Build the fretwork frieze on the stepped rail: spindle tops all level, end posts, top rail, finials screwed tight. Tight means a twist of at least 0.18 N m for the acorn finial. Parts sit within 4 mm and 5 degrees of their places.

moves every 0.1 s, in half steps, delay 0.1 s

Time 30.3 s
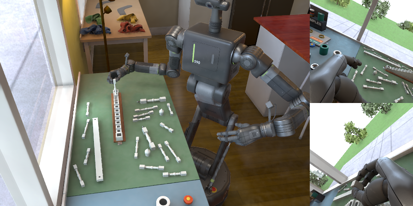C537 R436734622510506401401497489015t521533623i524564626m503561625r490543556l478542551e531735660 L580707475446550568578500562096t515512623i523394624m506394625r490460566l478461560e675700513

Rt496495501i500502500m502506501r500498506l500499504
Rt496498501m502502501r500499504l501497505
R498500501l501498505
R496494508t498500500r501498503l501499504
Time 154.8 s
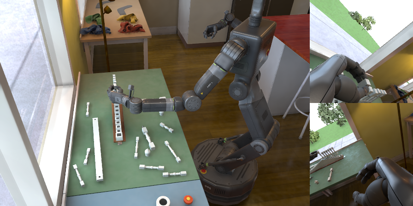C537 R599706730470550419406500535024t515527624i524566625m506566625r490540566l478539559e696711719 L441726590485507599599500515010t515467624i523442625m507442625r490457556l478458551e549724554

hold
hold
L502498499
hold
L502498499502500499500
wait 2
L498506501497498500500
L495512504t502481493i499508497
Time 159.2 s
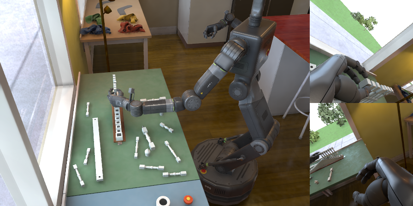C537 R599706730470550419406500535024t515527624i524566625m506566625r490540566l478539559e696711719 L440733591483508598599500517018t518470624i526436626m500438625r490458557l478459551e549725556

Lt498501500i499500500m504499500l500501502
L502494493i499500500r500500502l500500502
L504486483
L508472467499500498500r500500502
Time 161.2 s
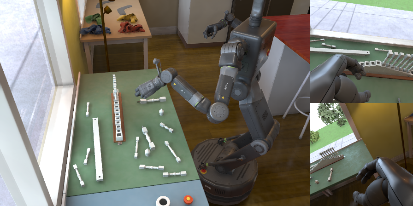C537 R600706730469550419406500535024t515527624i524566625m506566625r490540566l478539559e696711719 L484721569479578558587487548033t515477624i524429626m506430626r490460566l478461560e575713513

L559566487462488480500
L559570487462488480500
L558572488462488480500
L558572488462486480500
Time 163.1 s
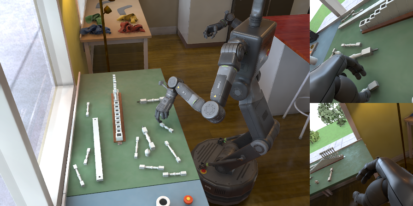C537 R600706730469550419406500535024t515527624i524566625m506566625r490540566l478539559e696711719 L510761561505600496570499571033t515477624i524429626m506430626r490460566l478461560e571714516

hold
L497506500
L497516500
L497528503497500500500
L497534503
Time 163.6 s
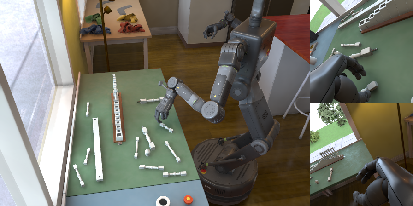C537 R600706730469550419406500535024t515527624i524566625m506566625r490540566l478539559e696711719 L510762561505600496570499571033t515477624i524429626m506430626r490460566l478461560e571715516

L497536503
L497532500t500497500i500504500m500503500e503504503
L498526501i500503499m500502499l501500499
L498520501t501490498i499505499m500505498r500500498l501499498
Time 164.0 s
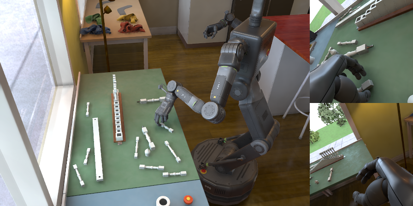C537 R600706730469550419406500535024t515527624i524566625m506566625r490540566l478539559e696711719 L510769562505600495570500571031t515477624i524430626m506430626r490460566l478461560e572717518

L498512501t500498500i500501500m500501500r500499500l500499500
Lt500494499i500504500m500504500r500500499l500500499
Lt499504501i500499501m500499501r500500501l500500501
Lt500501500i500501500m500501500
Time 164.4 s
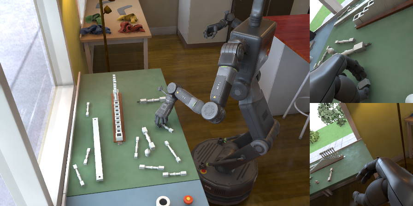C537 R600706730469550419406500535024t515527624i524566625m506566625r490540566l478539559e696711719 L510772562505600495570500571020t515470624i524435625m506435625r490460565l479461559e572717518

Lt500498501i500505500m500504500
hold
Lt500496500i500505500m500504500
Lt500495500i500505500m500504500
Lt500497500i500505500m500504500
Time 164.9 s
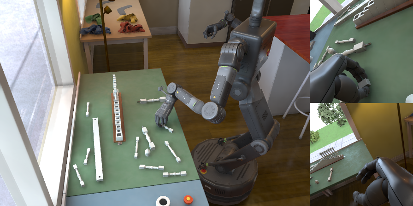C537 R600706730469550419406500535024t515527624i524566625m506566625r490540566l478539559e696711719 L510771562505600495570500571014t515469625i524440625m506439625r490460566l479461560e572717518

Lt500499500i500501500m499500500
Lt501491497i499504498m500503498r500500499l500500499
Lt502483494i498507497m500506497r500500497l500500497
Lt502479492i498510496m500509496l501500497
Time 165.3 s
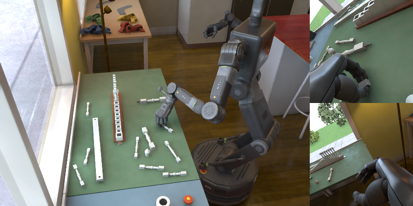C537 R600706730469550419406500535024t515527624i524566625m506566625r490540566l478539559e696711719 L509771562505600495570500571012t515468625i524441626m506440625r490460566l479461559e572717518

L500498500t502481493i498511496r500500497
L500486500m499510496r500500497l501499498
L498468501l500500498
L488440502507502502500t502481493m499509496r500500497l500500498
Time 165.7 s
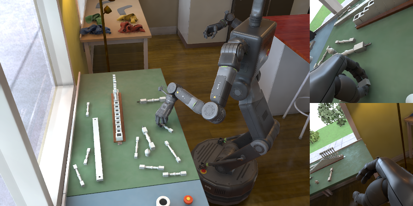C537 R600706730469550419406500535024t515527624i524566625m506566625r490540566l478539559e696711719 L510771562505600495570500571010t515466624i524441626m507440625r490460562l479460556e572717518

L475420505514506507500l500500498
L457422508523508512500r500499497l500499498
L444440511531512515500e503476476
L435454513537512519500r500499498l500499498e510482478
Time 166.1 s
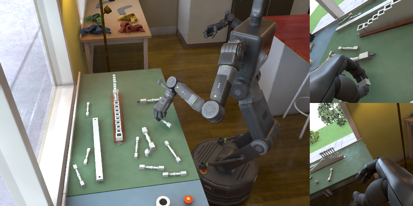C537 R600706730469550419406500535024t515527624i524566625m506566625r490540566l478539559e696711719 L506758562501600502572497569010t515466624i524441626m506441625r490460559l479460553e571713515

L435460510538514517500
L437462512538514517500
L437462512538514520500r499499499l500499499
L437464512538512520500
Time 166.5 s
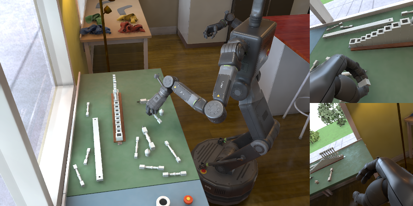C537 R600706730469550419406500535024t515527624i524566625m506566625r490540566l478539559e696711719 L494750565492596526579490561010t515466624i524441626m506441625r490459557l478459551e573710512

L437464512538512520500
L437464512540512519500
L437466512540514519500e503504503
L438466510540512519500e495502504
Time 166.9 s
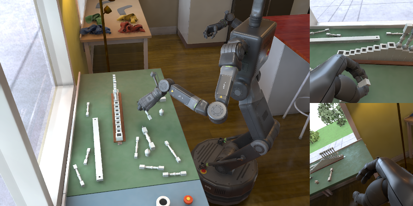C537 R600706730469550419406500535024t515527624i524566625m506566625r490540566l478539559e696711719 L482743569483585550585487551010t515466624i524441626m506441625r490458556l478458551e575712512

L438464510538512520500
L438466513538512520500
L436466515538514520500
L436466515538514520500
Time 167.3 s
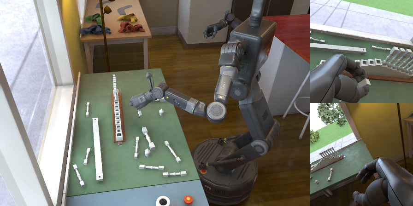C537 R600706730469550419406500535024t515527624i524566625m506566625r490540566l478539559e696711719 L470736571479567571591486540010t515466624i524441626m506441625r490458556l478458551e573712513

L435466513540512519500
L435466513540512519500
L432466513540512519500
L432464516537512519500
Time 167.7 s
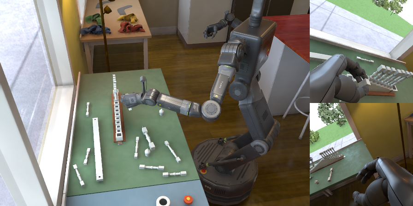C537 R599706730469550419406500535024t515527624i524566625m506566625r490540566l478539559e696711719 L458729574479545587595489529010t515466624i524441626m506441625r490458556l478458551e566712517

L432468518537512519500
L437482527537512519500
L447502537534512518500
L467518541524508513500
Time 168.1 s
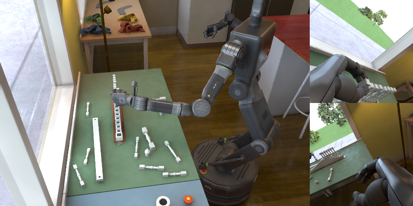C537 R599706730470550419406500535024t515527624i524566625m506566625r490540566l478539559e696711719 L445723577482520596598495519010t515466624i524441626m506441625r490458556l478458551e556718532

L484524534515504508500
L497518518
L501508507
L500500500
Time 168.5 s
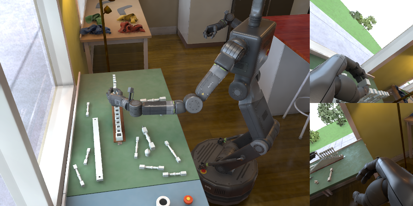C537 R599707730470550419406500535024t515527624i524566625m506566625r490540566l478539559e696711719 L441726584485507599599499515010t515466624i524441626m506441625r490458556l478458551e550721545

hold
Lt501481494r500499499
L500502500
L503508500499496498500
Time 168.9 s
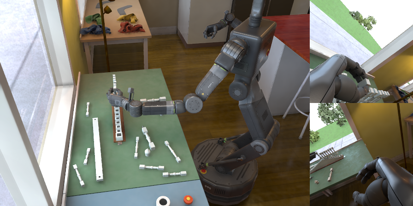C537 R599706730470550419406500535024t515527624i524566625m506566625r490540566l478539559e696711719 L441726584485507599599500515010t515466624i524441625m506441625r490458556l478458551e550721545

L504514502
L503516503500496497500
L501514502
L500512500
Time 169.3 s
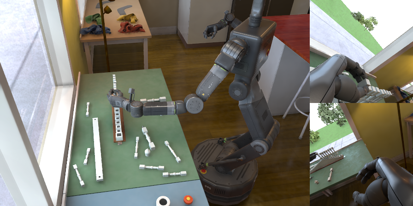C537 R599706730470550419406500535024t515527624i524566625m506566625r490540566l478539559e696711719 L441729584483507598599499517010t515466624i524441625m506441625r490457555l478458551e551722545

L500508500
hold
hold
L500506500
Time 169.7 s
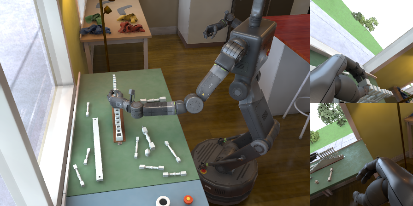C537 R600706730469550419406500535024t515527624i524566625m506566625r490540566l478539559e696711719 L441730584483507598598499518010t515466624i524441625m506441625r490457555l478458551e551723546

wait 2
L500498500
L500488500
L500480497497502497500
L499476493500502497500
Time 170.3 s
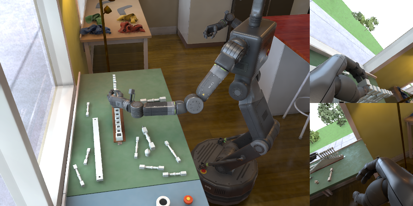C537 R599707730470550419406500535024t515527624i524566625m506566625r490540566l478539559e696711719 L441729584483507598598498518010t515466624i524441625m506441625r490457555l478458551e551723545

L502484493500502497500
L502492496
hold
hold
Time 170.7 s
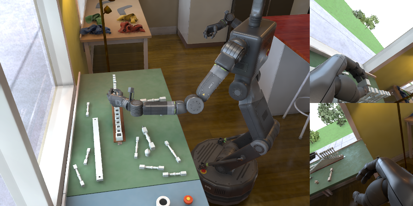C537 R599706730470550419406500535024t515527624i524566625m506566625r490540566l478539559e696711719 L441726583484508598599497516010t515466624i524441625m506441625r490457555l478458551e551722543

hold
hold
hold
L500496500
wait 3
L501506504
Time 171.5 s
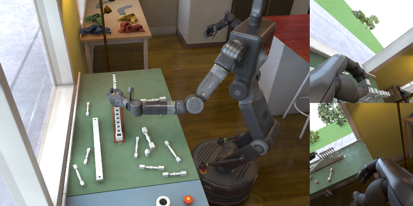C537 R599706730470550419406500535024t515527624i524566625m506566625r490540566l478539559e696711719 L441726583484508598599497516010t515466624i524441625m506441625r490457555l478458551e551721543

L501512507
L501516507
L500514503
L500514500
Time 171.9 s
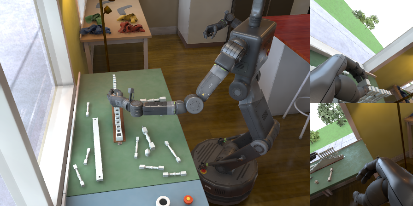C537 R599706730470550419406500535024t515527624i524566625m506566625r490540566l478539559e696711719 L441728584484508598599497516010t515466624i524441625m506441625r490457555l478458551e551722544

L500512500
hold
hold
hold
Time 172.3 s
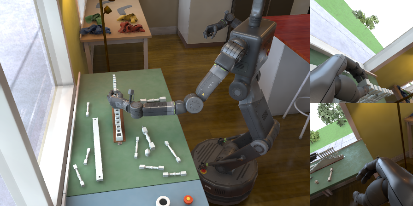C537 R599706730470550419406500535024t515527624i524566625m506566625r490540566l478539559e696711719 L441730584484507598599497516010t515466624i524441625m506441625r490457555l478458551e550722545

L501504502t503471487i497516494m499514493r500500501
L500510500t505462480i496521491m499518490
L500516500m499519490
L498520501499502498500t505462480i497523490m498520490r500499500
L500526503
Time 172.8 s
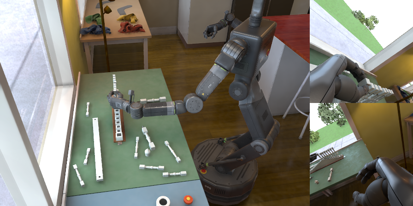C537 R600706730469550419406500535024t515527624i524566625m506566625r490540566l478539559e696711719 L441731584484507598599497516009t516465624i521441626m507441625r490457556l478458551e550722546

L501530502m498520489
L501530502497500497500
L501530502
Lt501463480i498524489
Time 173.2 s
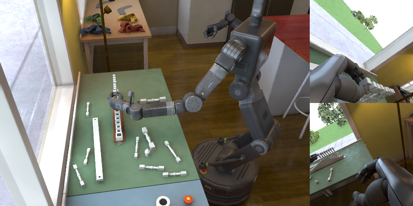C537 R600706730469550419406500535024t515527624i524566625m506566625r490540566l478539559e696711719 L441733584484507598599497516008t519464624i521441626m502443624r490457556l478458551e549722547

L501522502
Lt497463480m503517491
hold
Lt494462479i493522489m501515491
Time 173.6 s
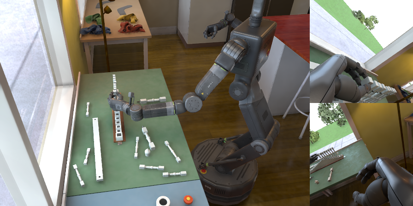C537 R600706730469550419406500535024t515527624i524566625m506566625r490540566l478539559e696711719 L441734584484507598599497516007t522465624i527442626m507444624r490457556l478458551e549722548

L500508503t497462480i493521490m497514492
L500506503t506466483
L500508503t510468483i495519492m496513494
L501512504t509473485i498513494
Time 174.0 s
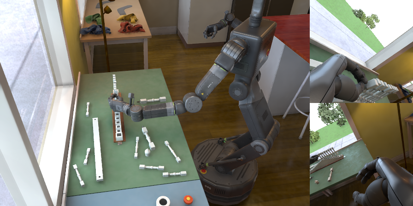C537 R600706730470550419406500535024t515527624i524566625m506566625r490540566l478539559e696711719 L441736584484508598599496516000t510454620i521452622m509445623r490457556l478458551e549722548

Lt509474485m496516492
L504502505t504507504i503491503m497502501r500503510l501503509
Lt502507505i499490503m499504501
hold
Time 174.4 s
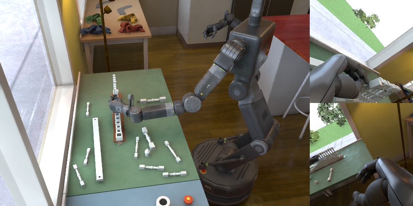C537 R599706730470550419406500535024t515527624i524566625m506566625r490540566l478539559e696711719 L441738584484508598599496516000t515449620i525451623m505447625r490459562l479460556e549722548

Lt501504502i499500501m501502499
Lt501507502i499501500m501501498r500500498l500500498
Lt500508502i500500501r500500497
Lm500502499r500500497l501500497
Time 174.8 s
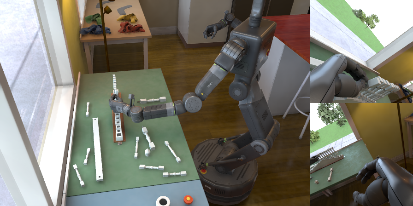C537 R599706730470550419406500535024t515527624i524566625m506566625r490540566l478539559e696711719 L442738584484508598599496516000t515449620i524447625m506446625r490460565l479461558e549723548

Lm499501500r500500498
L502498496t499511503i501496501m499497501r500500499
L502498490t499521503i503487501m500488501r500500502l500500502
L502496490498500501500t499527503i501483501m500482501l500500503
L505496496t499524502i500486500r500500502
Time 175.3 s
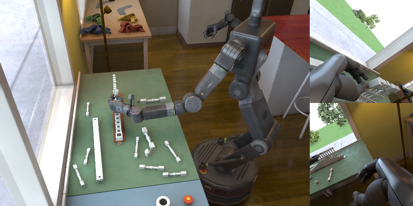C537 R599706730470550419406500535024t515527624i524566625m506566625r490540566l478539559e696711719 L442738583484508598599496516009t514462623i526439626m505439626r490460564l479461557e549722548

L504490499495498504500t500511500i498492499r500500502
L504486499494498505500i499497499m501498499l500500501
L506482500492498509500t501500500
L506480500492498509500t501500501
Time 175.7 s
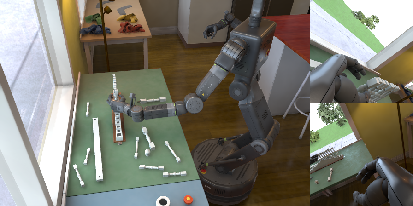C537 R599707730470550419406500535024t515527624i524566625m506566625r490540566l478539559e696711719 L442736583483511598599499517036t514479623i524428626m506428626r490460566l479461560e551723547

L506480500492498509500t501499501i499501500
L506480500491498508500
L506480500491498508500
L506482500491498508500
